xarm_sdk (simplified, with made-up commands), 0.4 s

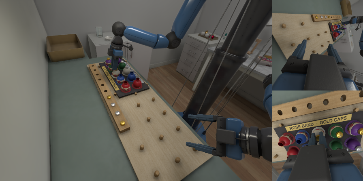R 459 -456 94, 17 -5 -98, -24 -97 0, 14. L 545 111 167, 12 -81 -58, -64 -51 57, 75. Base. Camera 836 130 511, -53 -53 -66, -74 67 7
right.set_servo_cartesian([459.1, -456.3, 94.1, 179.8, -10.2, -14.0])
right.set_gripper_position(128)
left.set_servo_cartesian([544.8, 110.6, 167.0, 135.3, -35.5, -21.6])
left.set_gripper_position(677)
base.move(0.0, 0.0, 0.0)

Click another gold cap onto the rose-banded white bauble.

right.set_servo_cartesian([457.9, -456.3, 79.0, 180.0, -9.9, -14.0])
left.set_servo_cartesian([545.4, 110.0, 166.6, 135.4, -35.4, -21.7])
base.move(0.0, -0.1, 0.0)
